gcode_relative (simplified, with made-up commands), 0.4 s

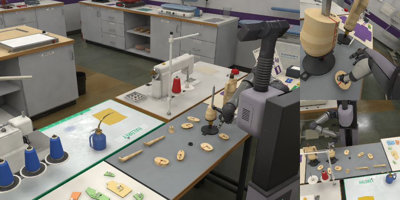R 371 -142 843, 35 8 -93, 22 -98 0, 42, tips 12 2 104, 13 77 105, 5 36 62, -8 34 55. Base. Camera -770 1137 1795, 75 -50 -43, -55 -84 0

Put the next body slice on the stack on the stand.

G91 G1 X-16.5 Y5.9 Z-22.8 A0.2 B-2.7 C-10.5 S42.0
